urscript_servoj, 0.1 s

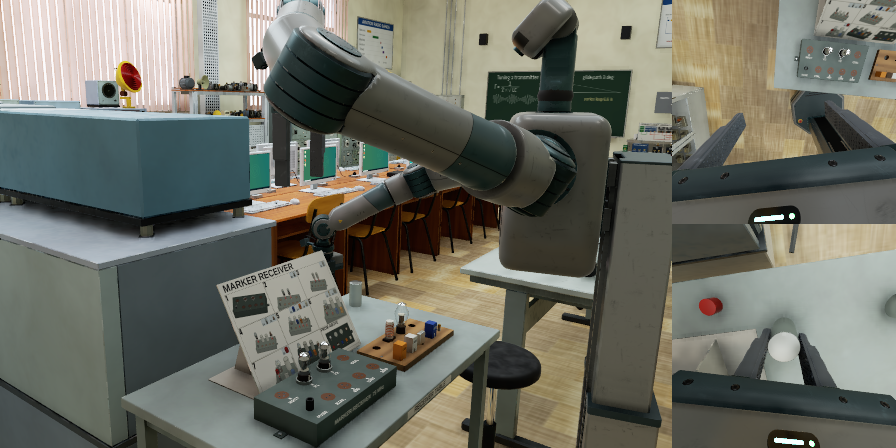R joints 73 37 -105 60 -89 62 -126, 700 -385 64, 0 0 -100, -50 -87 0, 43. L joints 121 57 -87 119 119 -106 66, 455 299 579, 0 0 -100, 0 -100 0, 128. Torso joints 861. Base. Camera 28 1200 709, 36 -91 -21, -93 -37 2
servoj([1.2766, 0.6532, -1.8274, 1.0394, -1.5589, 1.0771, -2.2059]) # right
rq_move(169) # right
servoj([2.1078, 0.9910, -1.5243, 2.0687, 2.0788, -1.8512, 1.1576]) # left
rq_move(0) # left
set_torso([0.861])
set_base([0.000, 0.000, 0.0000])

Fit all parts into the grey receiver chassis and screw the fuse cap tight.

servoj([1.3377, 0.6973, -1.8242, 1.1195, -1.5603, 1.1292, -2.1773]) # right
rq_move(192) # right
servoj([2.1082, 0.9915, -1.5240, 2.0698, 2.0792, -1.8510, 1.1582]) # left
set_base([0.000, 0.000, -0.0004])
